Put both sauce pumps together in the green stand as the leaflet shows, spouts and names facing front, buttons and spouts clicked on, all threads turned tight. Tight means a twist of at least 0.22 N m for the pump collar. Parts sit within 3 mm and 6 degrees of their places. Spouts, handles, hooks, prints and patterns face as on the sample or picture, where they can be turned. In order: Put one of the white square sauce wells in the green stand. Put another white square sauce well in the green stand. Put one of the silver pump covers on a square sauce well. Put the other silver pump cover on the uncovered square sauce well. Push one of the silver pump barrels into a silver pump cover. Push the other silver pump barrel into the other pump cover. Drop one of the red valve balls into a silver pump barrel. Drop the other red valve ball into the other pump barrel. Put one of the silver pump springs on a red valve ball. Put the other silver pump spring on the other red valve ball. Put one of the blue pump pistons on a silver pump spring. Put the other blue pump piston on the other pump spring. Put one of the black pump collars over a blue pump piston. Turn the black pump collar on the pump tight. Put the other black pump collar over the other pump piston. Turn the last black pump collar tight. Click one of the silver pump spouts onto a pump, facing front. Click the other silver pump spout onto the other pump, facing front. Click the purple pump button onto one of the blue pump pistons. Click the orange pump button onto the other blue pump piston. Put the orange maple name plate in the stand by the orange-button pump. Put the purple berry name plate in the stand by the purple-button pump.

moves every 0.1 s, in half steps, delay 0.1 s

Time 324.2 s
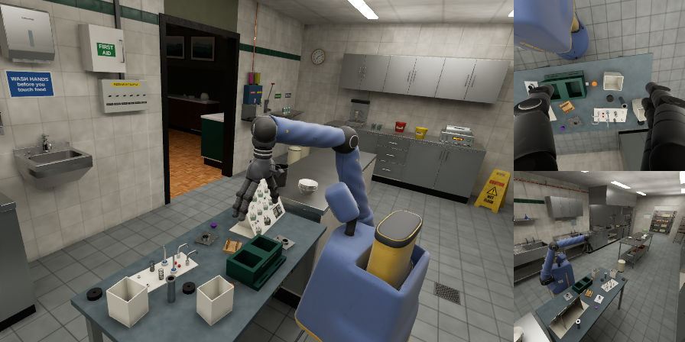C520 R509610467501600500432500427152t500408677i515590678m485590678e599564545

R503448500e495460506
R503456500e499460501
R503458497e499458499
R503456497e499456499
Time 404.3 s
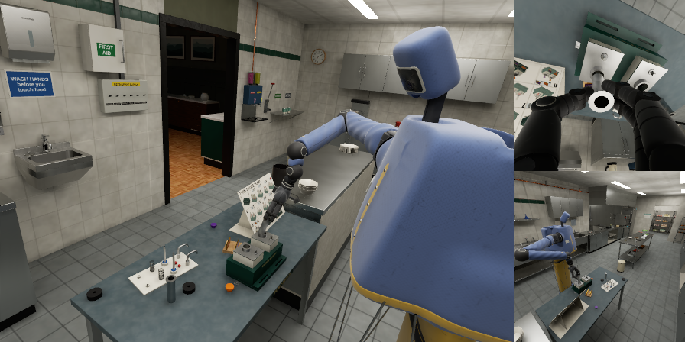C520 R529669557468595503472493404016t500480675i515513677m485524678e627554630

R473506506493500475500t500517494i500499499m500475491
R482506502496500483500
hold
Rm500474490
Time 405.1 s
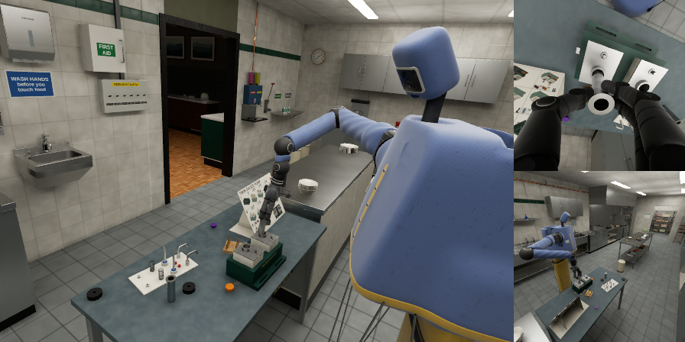C520 R524669558481598499471493405016t500479676i515512676m485524678e614550629

R501480496t500518493i500501500m500473489
hold
hold
hold
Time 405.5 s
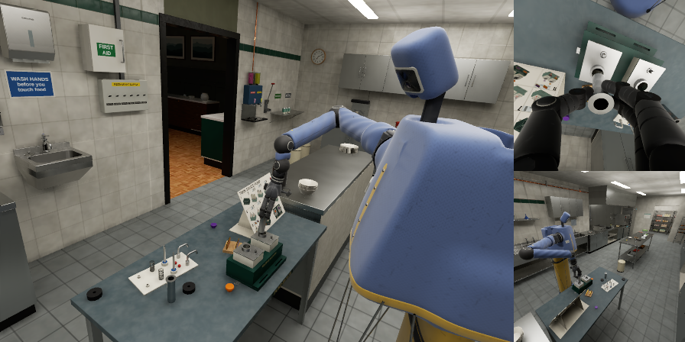C520 R524667558482598499471493404017t500479676i515512676m485524678e614550629

hold
hold
R500498497
R499498499
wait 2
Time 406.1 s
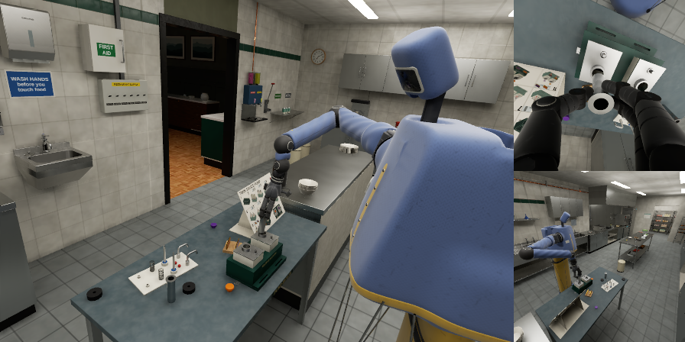C520 R524667558482598499471493404017t500479676i515513676m485524678e614550629

hold
R514500494507500519500e554512506
R525502490510500536500
R535506488511500542500
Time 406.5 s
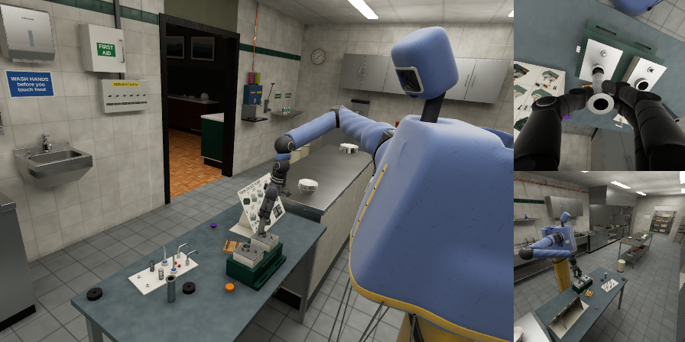C520 R524667558477597500471493404017t500479676i515513676m485524678e617550629

R533508487510500536500
R522508490508500524500
R508504494
R501500496
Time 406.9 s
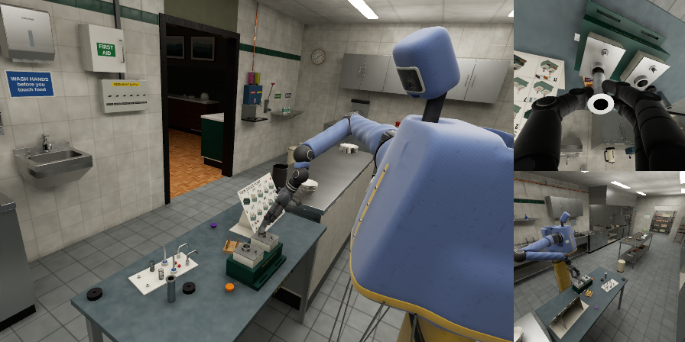C520 R530669556455589507473494404017t500479676i515513676m485524678e635558630

R505500494
R511498494
R512498495
R510498495
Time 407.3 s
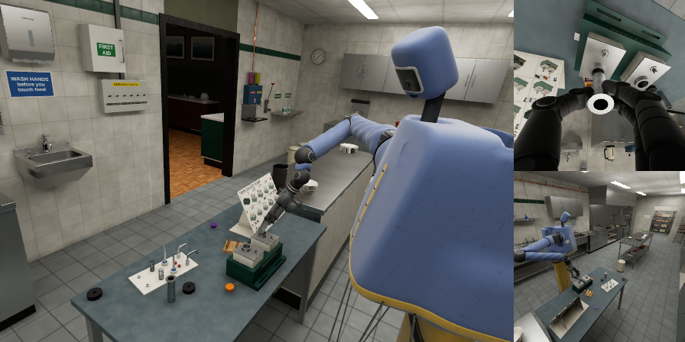C520 R530670556454589507473494404017t500479676i515513676m485524678e637559630

R504500496
R494500497498500493500
R486498501495500485500
R479494503493500478500
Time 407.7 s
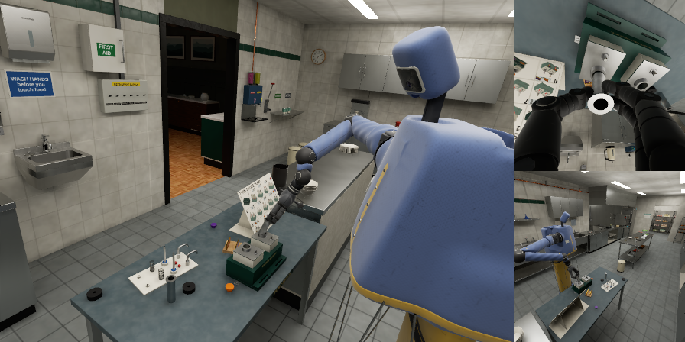C520 R531671556456589506473494404017t500479676i515513676m485524678e636559630

R475496504493500475500
R472498504493500475500e432476498
R473502506493500478500e435476495
R483504504495502485500
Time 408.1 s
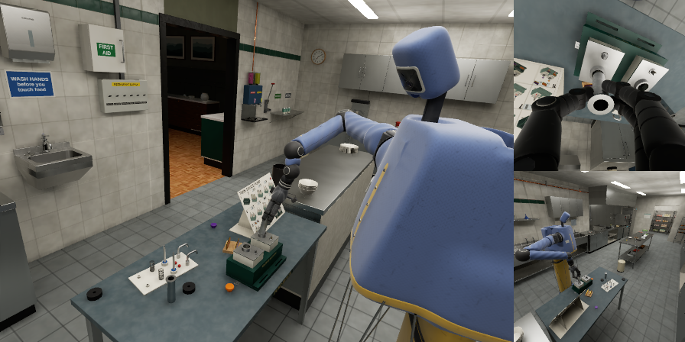C520 R527670557471596501472493404017t500479676i515513676m485524677e623554630

hold
Ri500501501m500475490
hold
R500502497
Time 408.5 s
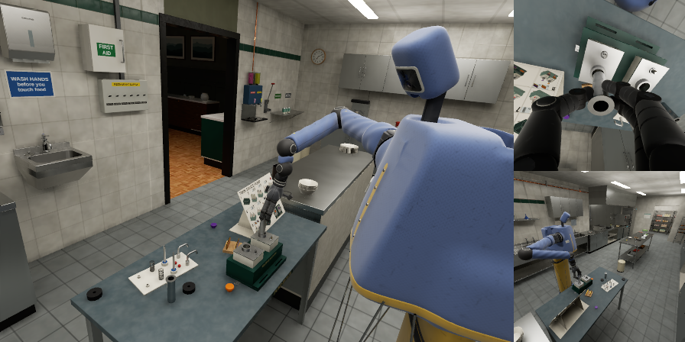C520 R525670558477597499471493405017t500479676i515513676m485524677e617551629

R500494497i500499500m500473490
R500486497t500516493i500490495m500476491
R501482496
R503482497t500517493i500494497m500474490
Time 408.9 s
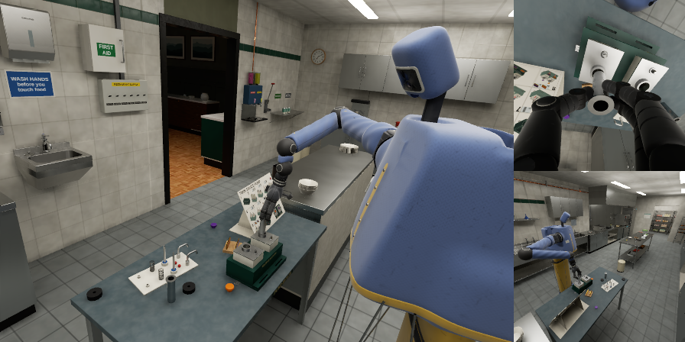C520 R525669558477597499471493405016t500479676i515512676m485524678e617551629

Ri500499500
hold
R501496496
hold
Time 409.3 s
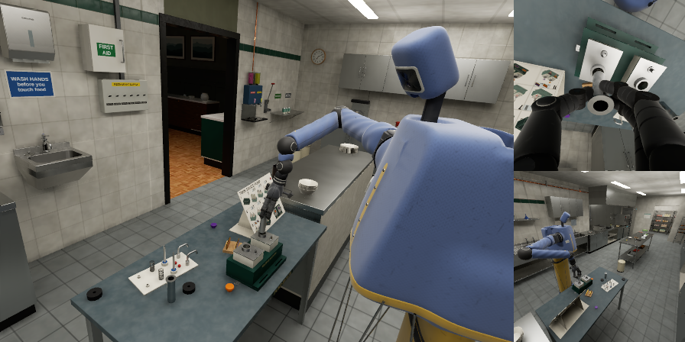C520 R525667558477597499471493405015t500479676i515509675m485524678e618550629

R503496497501500501500
R508502494507500507500
R518508489512500514500
R526512486513500525500
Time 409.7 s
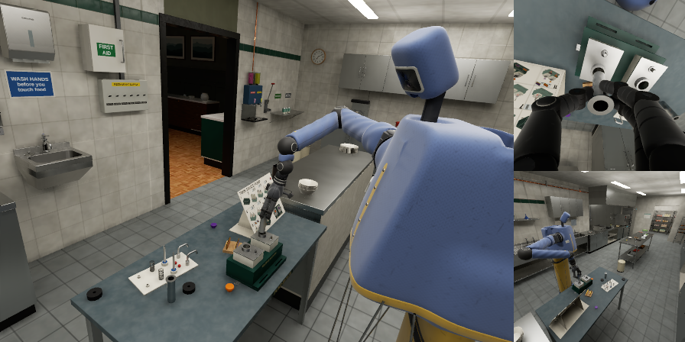C520 R525668558475597501471494404015t500479676i515509675m485524678e618551629

R529512489511500529500
R524506492508500521500
R511500494t500518492i500501500m500473489
R503500494500500503500
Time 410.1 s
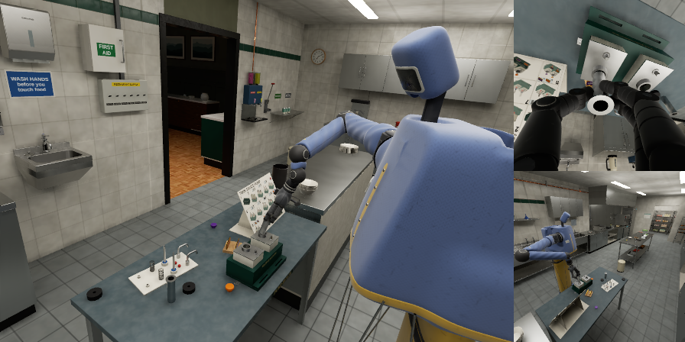C520 R530670556460591509472497404015t500479676i515509675m485524678e627556630

R503500494
R507500495
R510498495
R510498495
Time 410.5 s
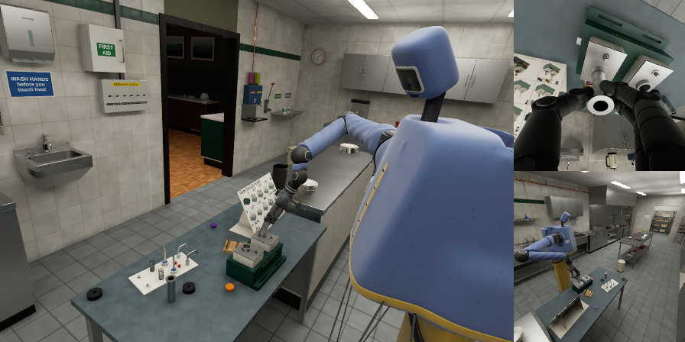C520 R530671556459591509472497404015t500479676i515509675m485524678e628557630

R505500494499500499500
R497500497497500492500
R489496501495500485500
R479496503495500479500
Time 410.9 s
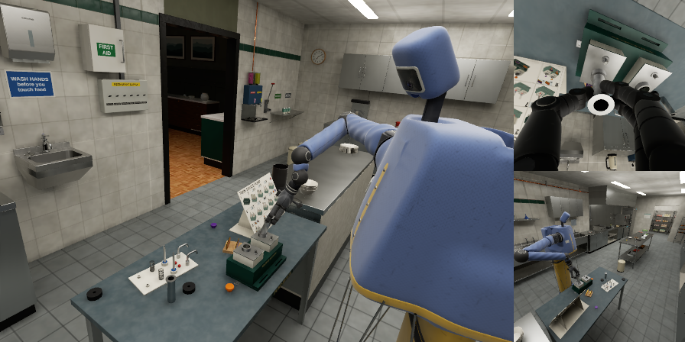C520 R531672555461592508472496404015t500479676i515510675m485524678e628557630

R476494503495500476500e439474496
R475494504493500475500e436472493
R476494505492500476500e446476492
R486496504495500485500
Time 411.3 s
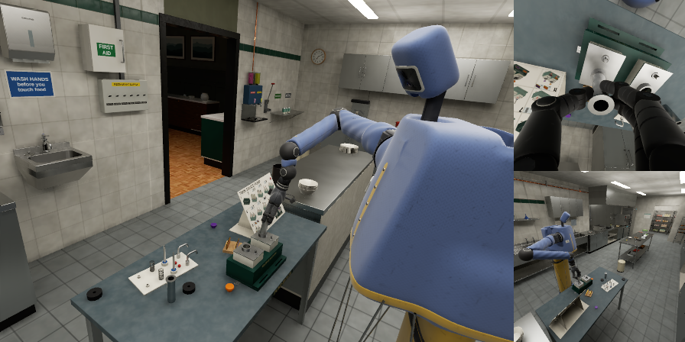C520 R527672557477597503471496404015t500479676i515510675m485524678e615552629

hold
hold
hold
R501508496
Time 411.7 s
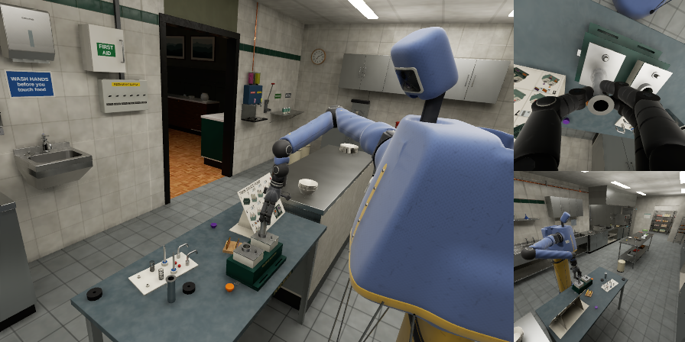C520 R525672558483599501471496404015t500479676i515510675m485524678e610550628

R498522496
R499538499
R499546499
R503548497501500501500
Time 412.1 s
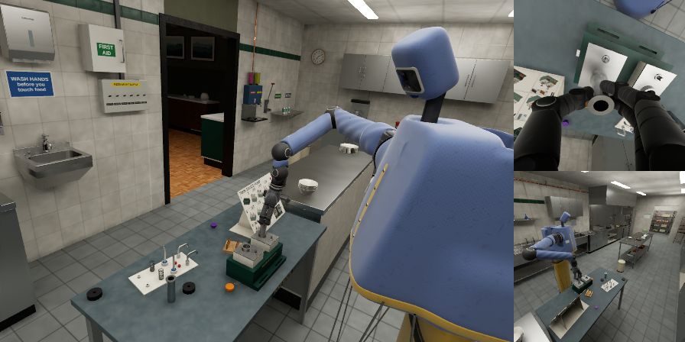C520 R525677557484599501471496404015t500479676i515510675m485524678e608552628

R503544497
R501534496
R501522496e500508500
R501508496i500501501
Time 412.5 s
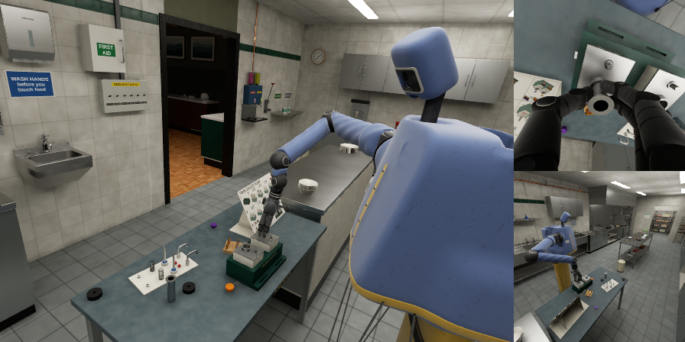C520 R525687558484599501471497404015t500479676i515510675m485524678e606557628

hold
hold
hold
R501498499t500514494m500479492
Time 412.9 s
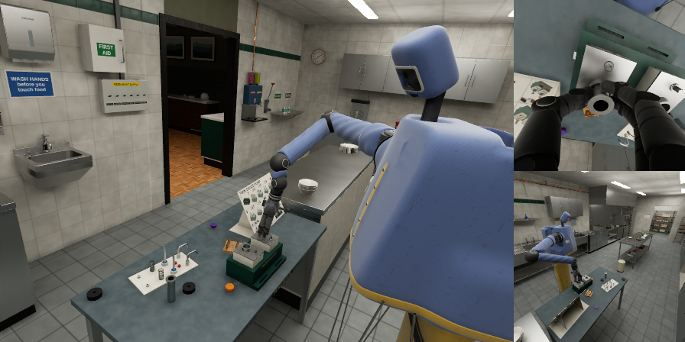C520 R525689557483599501471496404015t500479676i515510675m485524678e605557628

R501500499t500505498m500493498
R501502499t500499500i500501500m500501500
R503504497t500498500i500502500m500502500
R503506497t500497500i500504501m500503500
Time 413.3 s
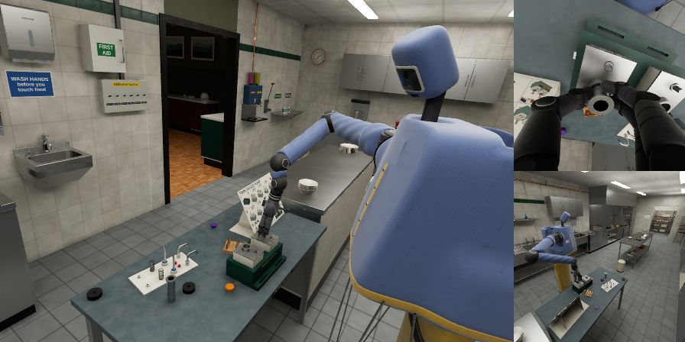C520 R525689557483599501471496404017t500478676i515510675m485525678e606557628

R501506499t500497500i500506502m500503500
R501506499t500488500i500524504m500511500
Rt500484500i500532504m500515499
Rt500488500i500537505m500511499
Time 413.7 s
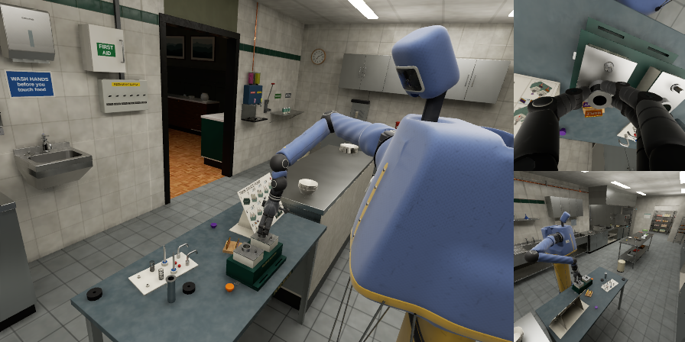C520 R525689558483599501471496404028t500472676i515512673m485532678e606558628

Rt500496500i500531504m500502500
Rt500501500i500504501m500496500
Ri500492500
Ri500490500m500497500
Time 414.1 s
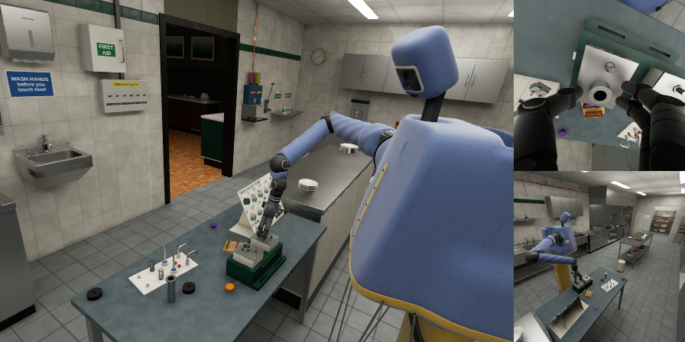C520 R525690557483599501471496404060t500461676i515547678m485540678e605558628

hold
hold
R503496497
hold
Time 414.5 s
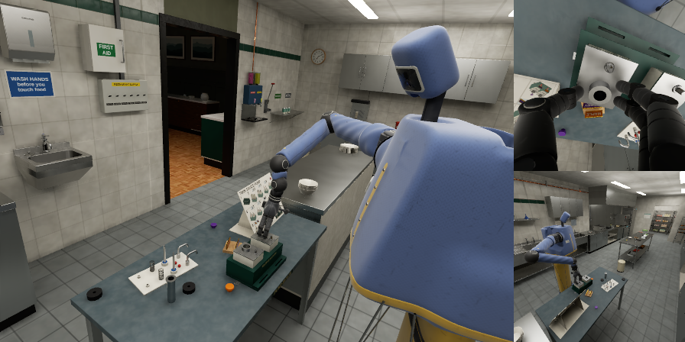C520 R525690557483599501471496404053t500462676i515537678m485537678e605558628

hold
hold
R503476497
R500456494
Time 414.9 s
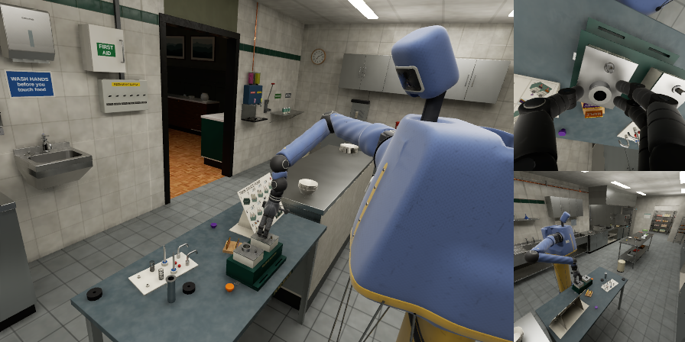C520 R525690557483599501471496404053t500462676i515537678m485537678e605558628

R486450477
R469458456501500499500
R442476439501500496500e395482476
R421494429500500494500e371486464
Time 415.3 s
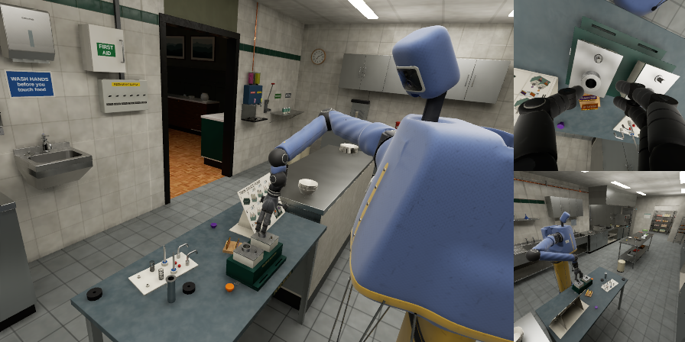C520 R521681552483599502471497404053t500462676i515537678m485537678e601554627

R414502425500500494500e367488456
R415504427
R417502428500500497500
R420502428498500496500
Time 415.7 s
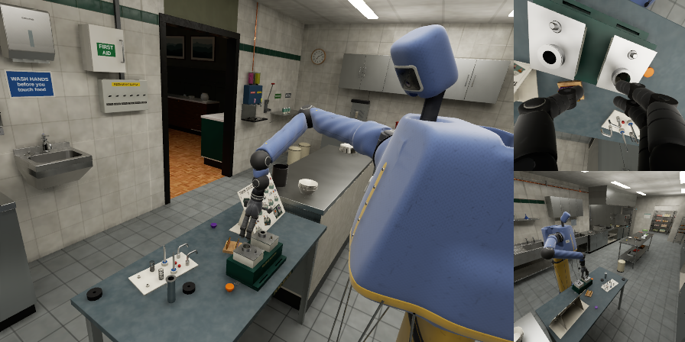C520 R502682537487599502471498404053t500462676i515537678m485537678e572552618

R417500425498500496500e396500439
R417502425500500497500e399500436
R414500425500500497500e407502435
R413500427500500497500
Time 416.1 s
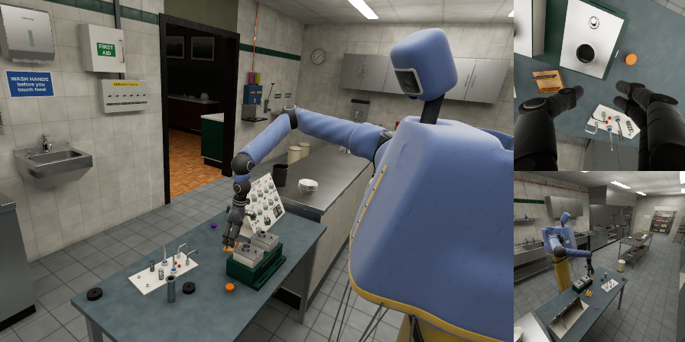C520 R484683522491600501471498404053t500462676i515537678m485537678e549552604

R417508425498500496500
R415502427500500497500
R417500428500500497500e425508425
R417502428500500497500e426510417
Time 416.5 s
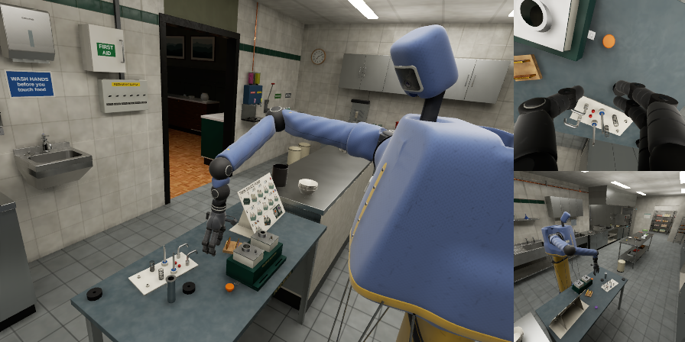C520 R466684507494600500471499404053t500462676i515537678m485537678e530554589

R415502427500500497500e430514416
R414502425500500497500e433514413
R414500425500500497500e436510410
R415502427
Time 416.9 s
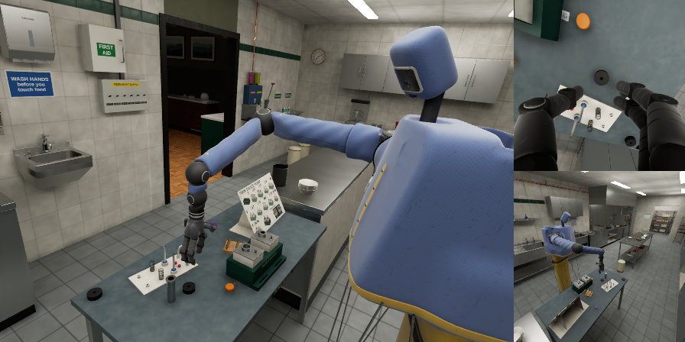C520 R448685492498600500470499404053t500462676i515537678m485537678e515555570

R423508430499500499500
R430512440499500499500
R455522460
R481526480501500501500
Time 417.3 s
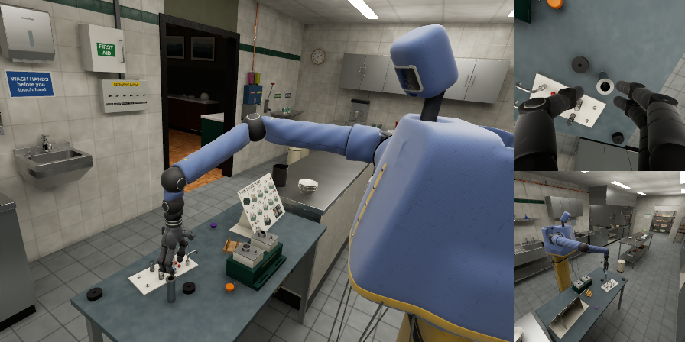C520 R432688479500600499470499404053t500462676i515537678m485537678e503559552

R497520494
R501506499
hold
hold
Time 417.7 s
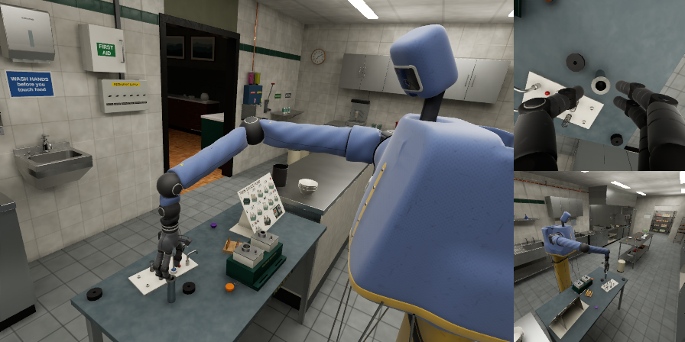C520 R430691478500600500470500404053t500462676i515537678m485537678e501562548

R501516496
R500536497e494524486
R501552499e492530482
R500550497e495534485
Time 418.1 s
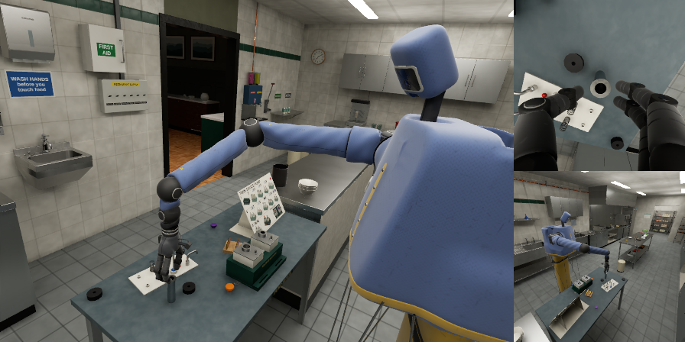C520 R430696477500600500470500404053t500462676i515537678m485537678e501564547

R503540497
R504526498
R501510499
hold
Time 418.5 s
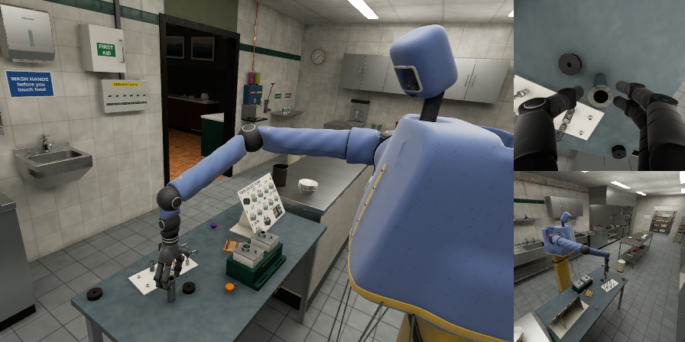C520 R430704477500600500470500404053t500462676i515537678m485537678e501569545

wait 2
Rt500505500i500495500m500496500
hold
Rt500505500i500495500m500496500
Rt500505500i500495500m500496500
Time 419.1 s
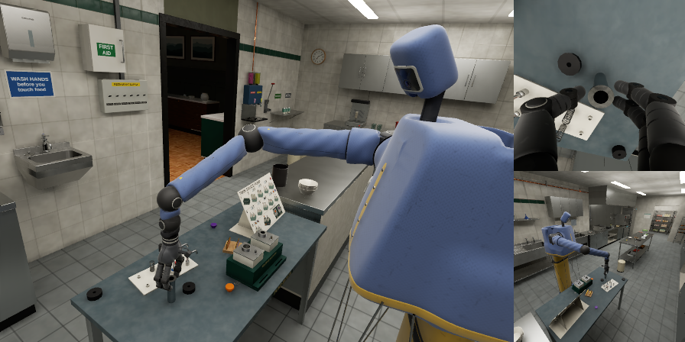C520 R430705477500600500470500404046t500465676i515534678m485534678e501570545

Rt500505500i500495500m500496500
Rt500505500i500495500m500496500
Rt500505500i500495500m500496500
Rt500504500i500495500m500496500
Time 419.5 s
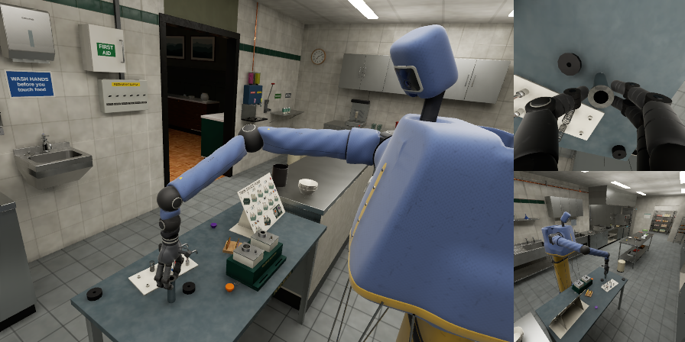C520 R430705477500600500470500404035t500471676i515528678m485530678e501570545

Rt500504500i500495500m500496500
Rt500504500i500495500m500496500
Rt500504500i500495500m500496500
Rt500499500i500501500m500496500
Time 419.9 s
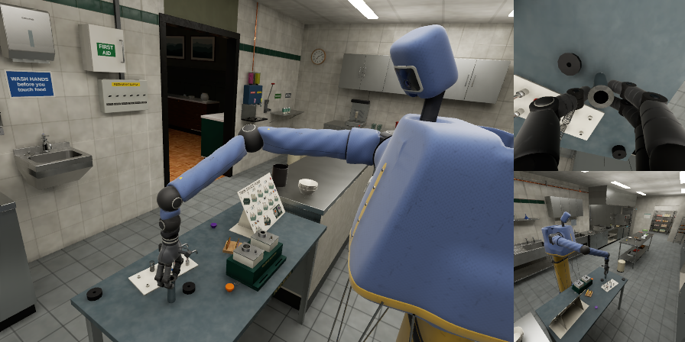C520 R430705477500600500470500404026t500476677i515523678m485525678e501570545

Ri500501500m500496501
Rt500505499i500496499m500498500
Rt500514496i500489497m500494498
Rm500493497
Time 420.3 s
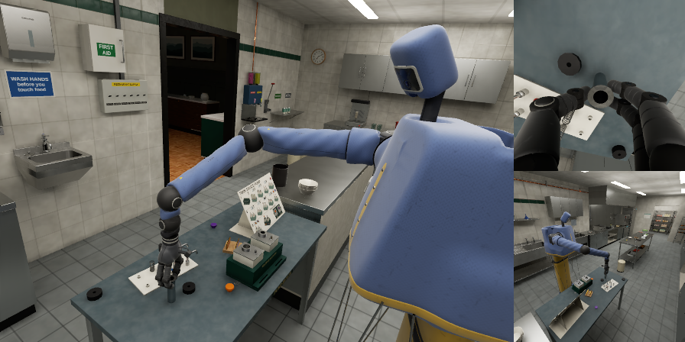C520 R430705477500600500470500404023t500477677i515522678m485522678e501570545

Rt500514495i500488496m500491496
Rt500514494i500487496m500490496
hold
hold
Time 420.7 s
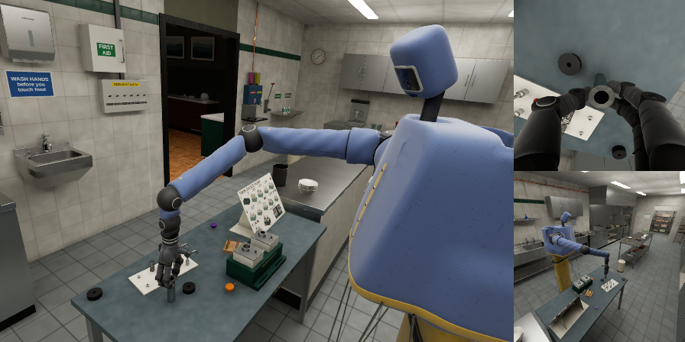C520 R430705477500600500470500404021t500479676i515522678m485522678e501570545

R504476498
R510454504
R528434517t500514494i500486495m500489496
R551428533
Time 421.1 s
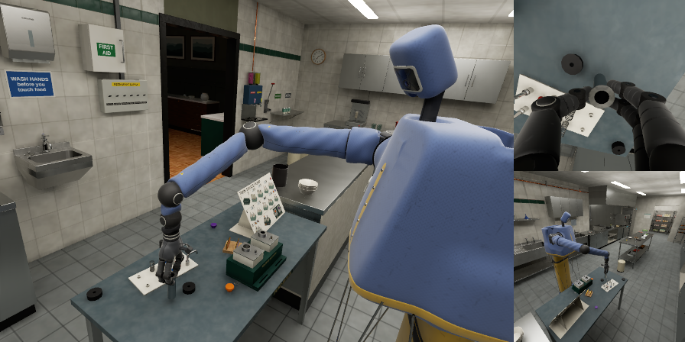C520 R431699478499600500470500404021t500479676i515522678m485522678e501567547

R572434546t500516494i500485495m500488496e537456576
R585444555t500519493i500483494m500486495
R592454559500500497500t500519492m500485494
R591454558e555472579
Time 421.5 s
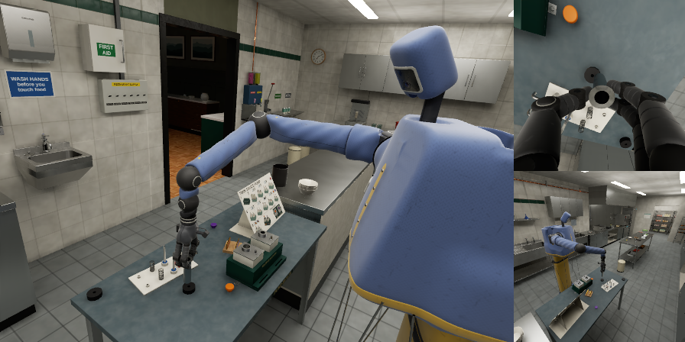C520 R447686489499600500470500404020t500479676i515521678m485522678e509558563

R591456558e558470576
R589456556e562472577
R591454558e568472577
R589456559e570470574
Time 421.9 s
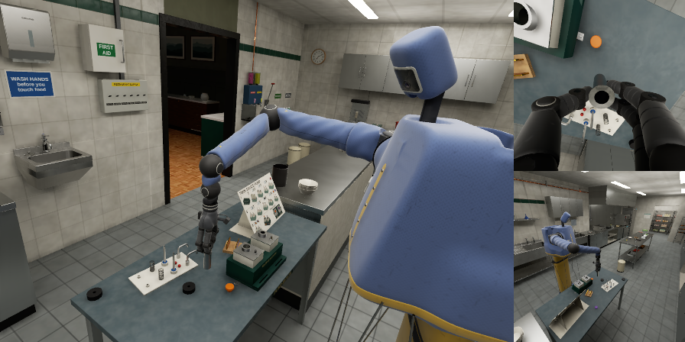C520 R465677501499600500470499404020t500479676i515521678m485521677e522551580

R592458559e573474568
R589452559e579472568
R591456558e584478568
R589454556e588476566
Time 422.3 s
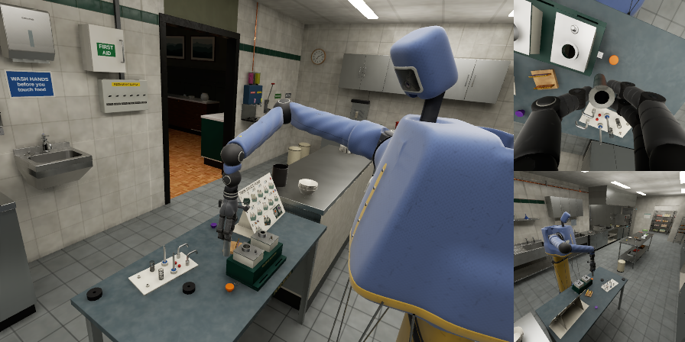C520 R484669514499600500470499404020t500479676i515521678m485521677e538545596

R588458555e590482562
R579466550e585488555
R554492533e554500533
R526516516
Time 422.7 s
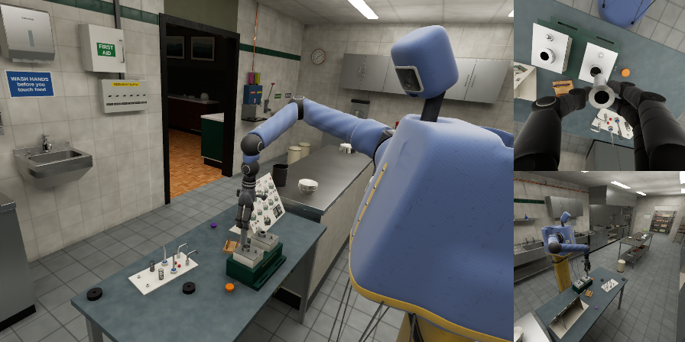C520 R501662525499600500470499404020t500479676i515521678m485521677e557540608

R507518504
hold
hold
hold
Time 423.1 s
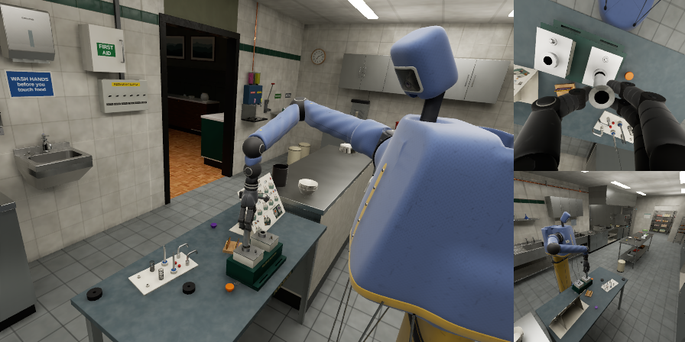C520 R503665527500600500470500404020t500479676i515521678m485521677e559542610

R514502496504500517500
R524506495506500535500
R535510491509500541500
R535508488510500536500
